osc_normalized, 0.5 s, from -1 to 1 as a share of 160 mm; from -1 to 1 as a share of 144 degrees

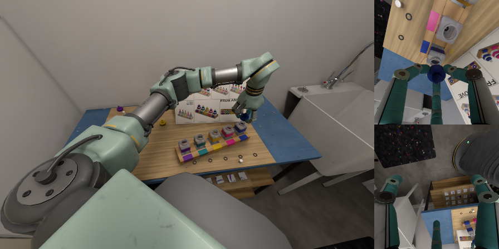R 335 -420 278, 0 0 -100, 0 100 0, 142, tips 0 -82 147, 71 41 147, -71 41 147. L 594 43 158, 19 -6 -98, -26 96 -11, 32, tips 0 24 146, 20 -12 146, -21 -13 146. Base. Head 32 47. Camera 93 41 559, 57 37 -73, 54 -84 0

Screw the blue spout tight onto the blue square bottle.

[-0.003, -0.001, 0.000, 0.000, 0.000, 0.000, -1.00, 0.000, 0.000, 0.000, 0.000, 0.000, 0.000, 0.000, 0.000, 0.000, -0.040, -0.008, -0.082, -0.010, -0.003, 0.045, 0.76, 0.000, 0.000, 0.000, 0.000, 0.000, 0.000, 0.000, 0.000, 0.000, 0.000, 0.000, 0.000, 0.000, 0.000]
